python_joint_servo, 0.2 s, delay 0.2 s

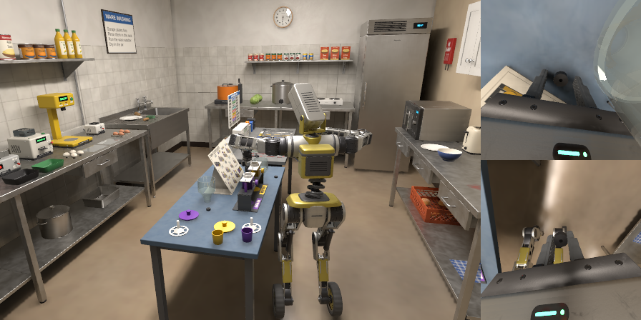R joints 84 42 -81 119 -92 97 -118, 370 -131 167, 0 0 -100, 25 -97 0, 24. L joints 87 47 -114 71 97 -64 128, 513 346 15, 0 0 -100, -97 -26 0, 50. Torso joints 372. Base. Camera -1690 441 875, 95 -2 -32, -3 -100 -2
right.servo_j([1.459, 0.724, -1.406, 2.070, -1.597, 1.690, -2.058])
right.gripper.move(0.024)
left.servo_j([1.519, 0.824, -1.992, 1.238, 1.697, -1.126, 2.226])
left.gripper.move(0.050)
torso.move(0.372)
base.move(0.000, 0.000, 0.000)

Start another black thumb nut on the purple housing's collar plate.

right.gripper.move(0.000)
left.servo_j([1.518, 0.823, -1.992, 1.237, 1.697, -1.125, 2.225])
left.gripper.move(0.000)
